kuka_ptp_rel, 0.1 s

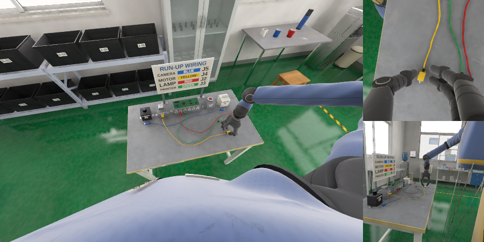R joints 76 65 -112 117 -61 -20 117, 528 -407 45, -1 0 -100, 93 37 0, 26, tips 0 -25 177, 15 24 178, -15 24 178. Torso joints 882. Camera 125 -15 883, 53 -4 -85, -9 -100 -1

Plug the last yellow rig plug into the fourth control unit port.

PTP_REL {A1 -0.09, A2 0.07, A3 0.00, A4 -0.19, A5 0.15, A6 0.04, A7 -0.28}
GRIP(26.3)
